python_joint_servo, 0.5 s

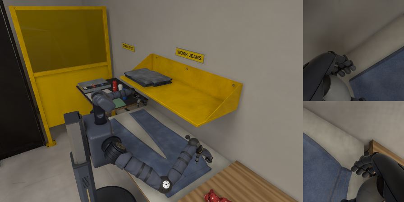R joints 51 43 -31 88 42 -83 26, 648 -341 846, -1 0 -100, 100 -10 -1, 63, tips 15 8 125, 21 85 125, 4 86 125, -12 87 122, -28 88 109. L joints 83 71 -83 63 87 -52 1, 606 597 846, 0 0 -100, -99 -16 0, 62, tips 15 -9 125, 21 -85 125, 4 -86 125, -12 -86 122, -28 -88 109. Torso joints 559. Base. Camera -142 -1075 1832, 41 79 -45, 89 -46 1
right.servo_j([0.897, 0.747, -0.542, 1.531, 0.726, -1.444, 0.449])
right.gripper.move(0.063)
right.move_thumb(0.015, 0.008, 0.125)
right.move_index(0.021, 0.085, 0.125)
right.move_middle(0.004, 0.086, 0.125)
right.move_ring(-0.012, 0.087, 0.122)
right.move_little(-0.028, 0.088, 0.109)
left.servo_j([1.444, 1.237, -1.446, 1.094, 1.520, -0.910, 0.018])
left.gripper.move(0.062)
left.move_thumb(0.015, -0.009, 0.125)
left.move_index(0.021, -0.085, 0.125)
left.move_middle(0.004, -0.086, 0.125)
left.move_ring(-0.012, -0.086, 0.122)
left.move_little(-0.028, -0.088, 0.109)
torso.move(0.559)
base.move(0.000, 0.000, 0.000)

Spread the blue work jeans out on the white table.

right.servo_j([0.969, 0.582, -0.616, 1.235, 0.666, -1.330, 0.368])
right.move_thumb(0.015, 0.007, 0.125)
right.move_index(0.021, 0.086, 0.125)
right.move_little(-0.028, 0.088, 0.110)
left.servo_j([1.393, 1.038, -1.467, 0.726, 1.656, -0.876, -0.196])
left.move_thumb(0.015, -0.008, 0.125)
left.move_ring(-0.012, -0.087, 0.122)
